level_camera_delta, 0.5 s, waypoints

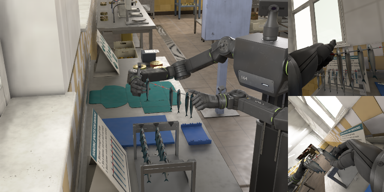R -1 618 1548, 72 3 -69, -69 0 -72, 13, tips 13 27 105, 20 52 106, 6 52 105, -8 36 47, -18 35 43. L 171 611 1351, -85 49 18, 50 67 55, 0, tips 46 -84 66, 19 -39 47, 4 -38 44, -10 -35 39, -24 -36 40. Base. Camera 890, -1 39 92, 100 2 0

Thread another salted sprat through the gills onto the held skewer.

R556502450505503493487t502512497i499494498m500495498r500500500l500500500 L500500500500500500500t500500500i500498499m500498500r500499499l500500500 B500500500
